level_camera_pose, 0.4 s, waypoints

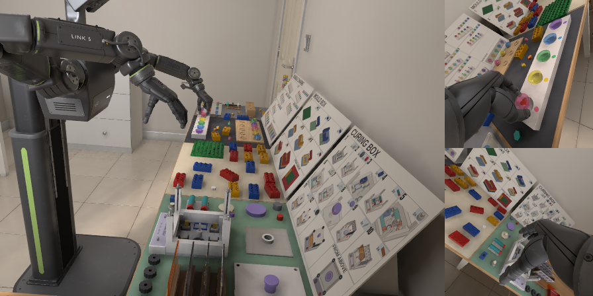R -131 270 850, 0 100 0, 100 0 -2, 81, tips 13 -10 103, 18 89 104, 3 90 105, -11 90 102, -24 88 86. L -60 475 1688, 0 100 0, -80 0 60, 19, tips 13 -18 105, 13 -60 106, 5 -38 53, -8 -34 48, -18 -35 43. Base. Camera 515, 3 36 93, 100 -8 0
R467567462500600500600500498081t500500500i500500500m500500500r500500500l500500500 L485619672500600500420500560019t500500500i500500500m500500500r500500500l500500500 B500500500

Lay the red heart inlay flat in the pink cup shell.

L485617672500600500406500534004t500490498i501510497r500499499
